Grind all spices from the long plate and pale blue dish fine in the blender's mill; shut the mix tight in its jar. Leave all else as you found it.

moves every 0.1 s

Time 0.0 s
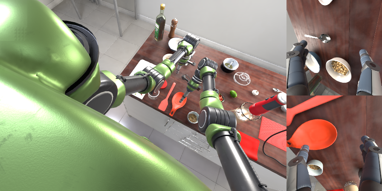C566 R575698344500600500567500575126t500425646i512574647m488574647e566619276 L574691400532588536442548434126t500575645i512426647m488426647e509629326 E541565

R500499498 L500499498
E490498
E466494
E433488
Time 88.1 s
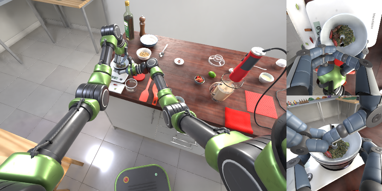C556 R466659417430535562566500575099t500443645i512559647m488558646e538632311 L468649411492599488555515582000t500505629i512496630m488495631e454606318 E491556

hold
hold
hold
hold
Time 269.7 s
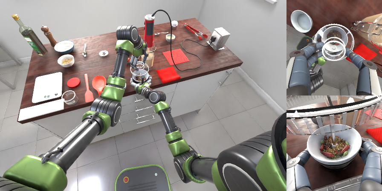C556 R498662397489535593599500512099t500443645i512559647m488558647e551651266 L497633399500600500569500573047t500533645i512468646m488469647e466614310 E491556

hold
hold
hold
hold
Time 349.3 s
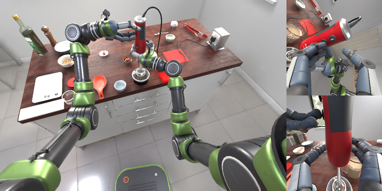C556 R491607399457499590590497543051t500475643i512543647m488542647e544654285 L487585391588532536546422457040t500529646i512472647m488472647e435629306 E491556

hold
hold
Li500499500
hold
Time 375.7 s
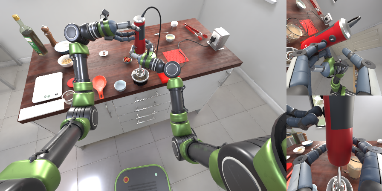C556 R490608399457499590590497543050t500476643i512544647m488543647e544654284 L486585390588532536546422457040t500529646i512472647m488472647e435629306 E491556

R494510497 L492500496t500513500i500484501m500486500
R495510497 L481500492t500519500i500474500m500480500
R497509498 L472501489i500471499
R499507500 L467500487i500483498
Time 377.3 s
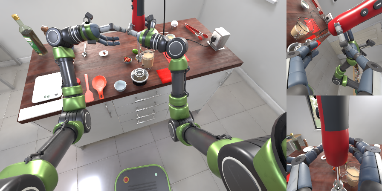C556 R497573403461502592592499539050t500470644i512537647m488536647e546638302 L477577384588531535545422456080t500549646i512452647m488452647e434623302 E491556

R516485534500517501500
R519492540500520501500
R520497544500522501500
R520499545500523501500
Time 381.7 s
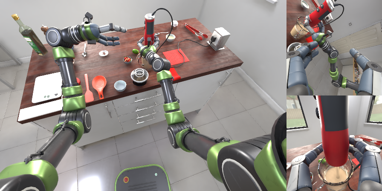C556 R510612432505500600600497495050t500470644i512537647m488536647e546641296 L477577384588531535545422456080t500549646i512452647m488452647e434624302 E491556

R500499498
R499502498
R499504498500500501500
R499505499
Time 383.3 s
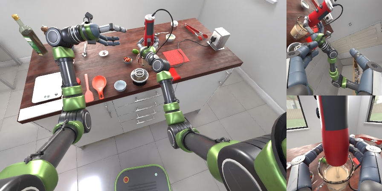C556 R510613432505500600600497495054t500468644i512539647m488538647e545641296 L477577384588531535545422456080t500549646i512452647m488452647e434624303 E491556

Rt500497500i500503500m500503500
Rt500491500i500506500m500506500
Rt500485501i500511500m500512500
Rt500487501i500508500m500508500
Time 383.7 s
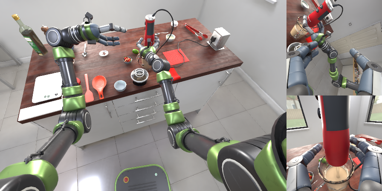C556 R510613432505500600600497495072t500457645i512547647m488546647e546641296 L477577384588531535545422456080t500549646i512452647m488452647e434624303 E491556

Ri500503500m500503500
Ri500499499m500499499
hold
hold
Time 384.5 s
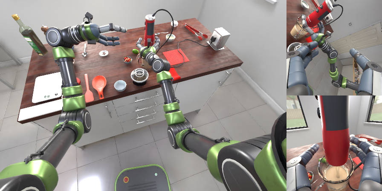C556 R510613432505500600600497495078t500452645i512547646m488547646e546641296 L477577384588531535545422456080t500549646i512452647m488452647e434624303 E491556

hold
hold
Rt500493500i500506500m500506500 L505510502497500507500t500502500i500499500m500498500
Rt500485500i500514500m500515500 L510522506495500514500
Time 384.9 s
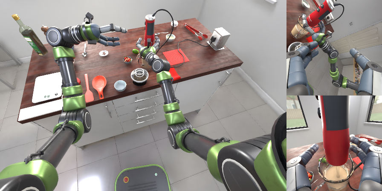C556 R510613432505500600600497495083t500449645i512550646m488549646e546641296 L477579385587535535548423457081t500550646i512452647m488451647e434623303 E491556

Rt500480501i500517501m500518501 L515531508492500520500
R501499497t500482500i500520500m500521500 L517535510492501523500
R500499490t500489500 L517536510491501524500
R500499479t500492499i500509499m500509499 L517536510491501524500
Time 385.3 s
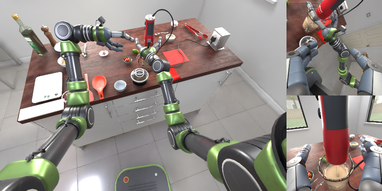C556 R510613430505500600600497495126t500429646i512572647m488572647e546642295 L482591388576558530565433463083t500550646i512451647m488451647e437620307 E491556

R498499464m500503500 L516535509491500524500
R498499452 L516536509491500523500
R496506445499499500500t500499500 L517535509492500523500
R495514445497498500500 L517536510492500523500
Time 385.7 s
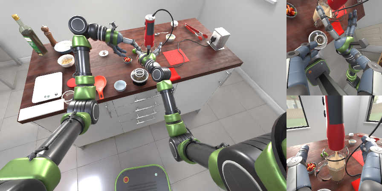C556 R509614416504501600600497496126t500425645i512574646m488574647e547646285 L487603391559578523580449469083t500550646i512451647m488451647e443616311 E491556

R493527449494497500500 L517536510492500524500
R492539453491496500500 L517537510491500524500
R490548456489495501500 L517537510491500524500
R489553457488494501500 L517537510491500524500
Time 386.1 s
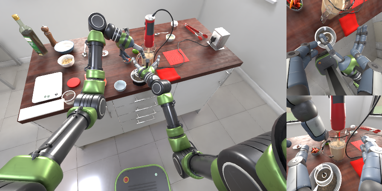C556 R506627401499511599600498501126t500425645i512574646m488574647e551650270 L492616395536592514591469473083t500550646i512451647m488451647e451610315 E491556

R489555458487494501500 L517536510492500523500
R488556458487493500500 L518537510492500523500
R488556458487494500500 L518537510492500523500
R489553460488494500500 L517535510492501522500
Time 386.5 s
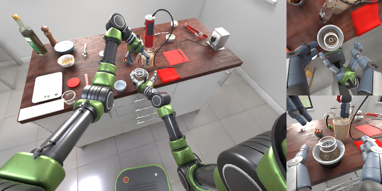C556 R502646387493525597600499508126t500425645i512574646m488574647e555652258 L497629399511599504596490475083t500550646i512451647m488451647e459602319 E491556

R492538471491496501500 L511525506495501516500
R496521484
L501504500500500504500
L499500499
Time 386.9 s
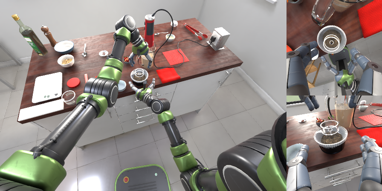C556 R501654382490530595599500511126t500425645i512574646m488574647e556652252 L499634400500600500597500475083t500550646i512451647m488451647e464595321 E491556

hold
hold
hold
hold
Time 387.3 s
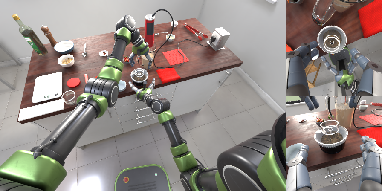C556 R501654382490531595599500511126t500425645i512574646m488574647e557652252 L499634400500600500597501475083t500550646i512451647m488451647e465595321 E491556

R499499500
hold
hold
hold
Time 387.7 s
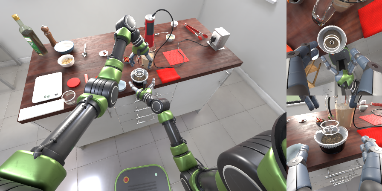C556 R501654382490531595599500511126t500425645i512574646m488574647e557652252 L499634400500600500597500475083t500550646i512451647m488451647e465595321 E491556

hold
R495506507500499500500t500505500i500494500m500495500 L496510496t500495500i500505500m500505500
R491512516 L492520494500499499500
R490516524t500505500i500494500 L491530494t500495500m500505500
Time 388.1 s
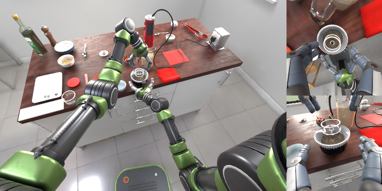C556 R500655384489531595599500512124t500429646i512569647m488570647e556652255 L498636400500600500597500475077t500547646i512454647m488453647e464597321 E491556

R491516527t500505500i500495500m500496500 L493532496t500495500i500505500m500505500
R494515527t500505500i500494500m500496500 L496528497500500500500t500495500i500505500m500505500
R496514525t500505500i500495500m500496500 L499522498t500495500i500505500m500505500
R498511520t500505500i500495500m500496500 L500513498t500495500i500505500m500505500
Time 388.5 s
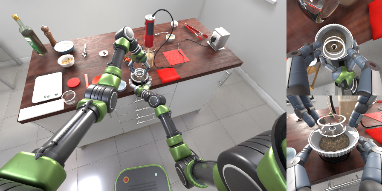C556 R497661393489531595599500512112t500435646i512562647m488565647e553652262 L497646399500600500597500475066t500542646i512459647m488459647e463602319 E491556

R498508515t500505500i500495500m500496500 Lt500495500i500505500m500505500
R498505509t500505500i500495500m500496500 Lt500495500i500505500m500505500
Rt500504500i500495500m500496500 Lt500495500i500505500m500505500
Rt500499500i500499500m500496499 Lt500495500i500505500m500505500
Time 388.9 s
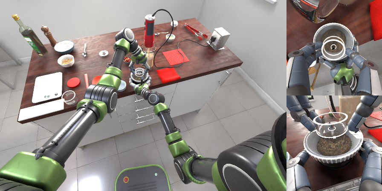C556 R497663397489530595599500512104t500439645i512559646m488561647e551651266 L497648399500600500597500475055t500536646i512464647m488464647e463602318 E491556

Lt500495500i500500499m500505500
R500500499m500496500 Lt500495500i500500499m500505500
Rm500495500 Lt500499500i500501500m500501500
Rm500494500 Lt500491498i500510499m500507499
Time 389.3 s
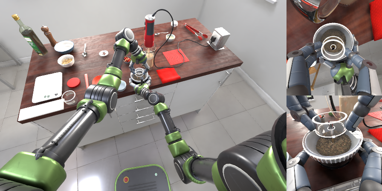C556 R497663397489531595599500512104t500437645i512559646m488557646e551651266 L497648399500600500597500475051t500532646i512463647m488466647e463602318 E491556

Rt500506501i500494501m500496501 Lt500482494i500518497m500516496
Rt500518502i500486502m500488502 Lt500474491i500523495m500522494
Rt500529501i500478501m500480501 Lt500476492
Rt500530500i500477500m500477500 Lt500475492i500524495m500522495
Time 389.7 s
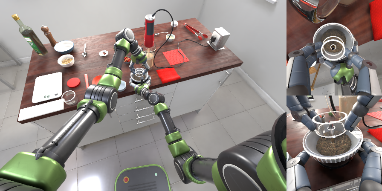C556 R497663397489531595599500512100t500440646i512558647m488556647e551651266 L497648399500600500597500475047t500530645i512465646m488468646e463602318 E491556

Rt500530500i500476500m500476500
Ri500475500 L499498498
hold
hold
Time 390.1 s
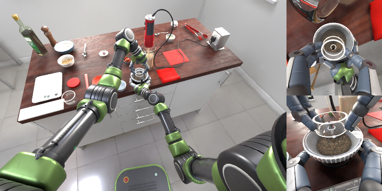C556 R497663397489531595599500512099t500440646i512558647m488556647e551651266 L497648399500600500597500475047t500530645i512465647m488468647e463602318 E491556

hold
hold
hold
L499498498
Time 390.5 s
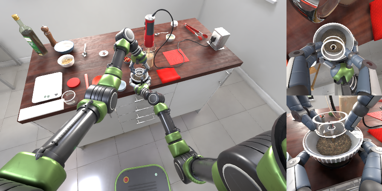C556 R497663397489531595599500512099t500440646i512558647m488556647e551651266 L497648399500600500597500475047t500530645i512465647m488469647e463602318 E491556

hold
hold
L499498498500496500500
L499498498500492499500
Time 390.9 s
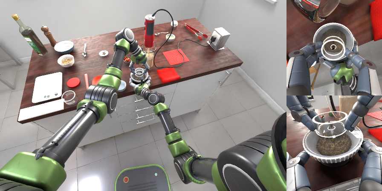C556 R497663397489531595599500512099t500440646i512557647m488556647e551651266 L497648399500600500597500477046t500530645i512465647m488469647e463602318 E491556

L500498498500489499500
L500498498500488499500
L500498499500487500500
L500498499500486500500
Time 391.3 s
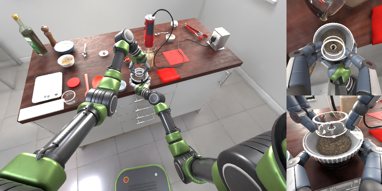C556 R497663397487531594599500514099t500440645i512557647m488556647e552651266 L497647399500600500599500488046t500530645i512466647m488468647e463605317 E491556

L500498499500485500500
L500498499500483500500
L500498499500480499500
L500498499500477499500
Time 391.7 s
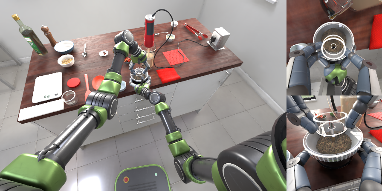C556 R497663398486531594599500515099t500441645i512557647m488556647e552651266 L497647399500600500600500504045t500530645i512465647m488470647e463608315 E491556

L500499500500475500500
L500499500500474500500t500476492i500523494m500518495
L500499500500473500500
L500500501501473500500i500525494m500513496
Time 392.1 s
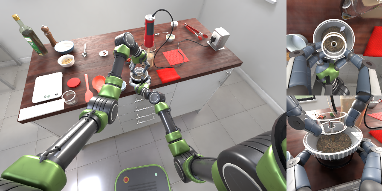C556 R497662398486530594599500514098t500441645i512557647m488556647e551651267 L497647399500600499596500529041t500528644i512466647m488476645e463612312 E491556

L499500502501474500500
L499501502501475500500
L498501502501475500500i500525493m500505499
L497502502501474500500
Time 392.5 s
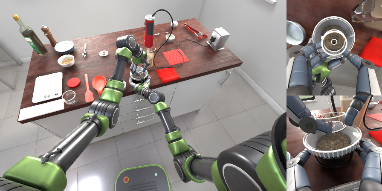C556 R491670398487530595599499513098t500440645i512556647m488556647e545659267 L492655398500600500585500553033t500524643i512466646m488482643e458624309 E491556

L496502503501474500500
R501503497499502501500i500478500 L495502503500476500500t500484495i500523494m500505498
L494502503500482500500
L494502502
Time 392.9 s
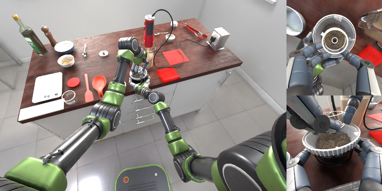C556 R490670398488530595599498513098t500439645i512555647m488555647e545659267 L493654398501600500571500570028t500522643i512468645m488487642e459626307 E491556

hold
hold
hold
L499500500500500500500
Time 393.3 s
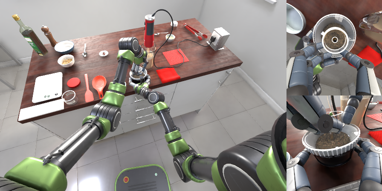C556 R490670398488530595599498513098t500439645i512555647m488555647e545659267 L493654398501600500570500572026t500521643i512469645m488487642e459626307 E491556

hold
hold
Lt500483494i500526493m500505499
hold
